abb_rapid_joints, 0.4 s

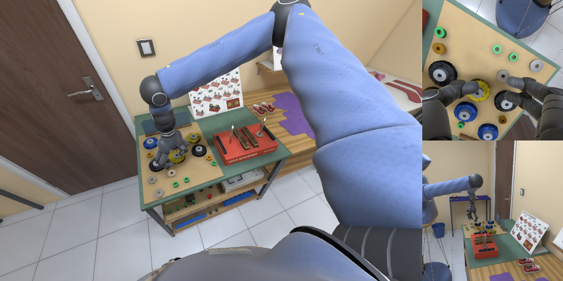R joints 106 14 -109 121 -70 5 70, 572 62 876, 1 1 -100, -58 82 0, 48, tips 0 -36 159, 15 35 160, -15 34 160. Torso joints 636. Head -12 47. Camera 135 -19 1451, 67 -14 -73, -21 -98 0
MoveAbsJ [105.6,14.5,-108.7,120.6,-69.6,4.6,69.6], vmax, fine, tool0;
g_MoveTo 48.0;
Set_thumb [0.0,-36.2,158.6];
Set_index [15.2,34.5,160.0];
Set_middle [-15.2,34.2,159.7];
Set_torso [636.2];
Set_head [-12.0,46.9];

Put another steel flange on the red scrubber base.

MoveAbsJ [99.7,9.6,-111.5,116.6,-67.9,-0.7,72.8], vmax, fine, tool0;
g_MoveTo 48.2;
Set_thumb [0.0,-36.2,159.4];
Set_index [15.2,34.3,159.6];
Set_middle [-15.2,33.7,159.7];
Set_torso [637.2];
